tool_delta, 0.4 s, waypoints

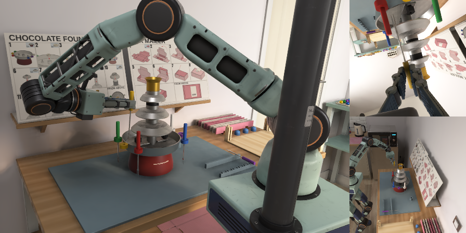R -136 232 872, 65 21 73, -75 0 66, 11. Base. Camera 1358, 1 29 96, 100 -5 0

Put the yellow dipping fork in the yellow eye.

R515539506487490497489 B500500500
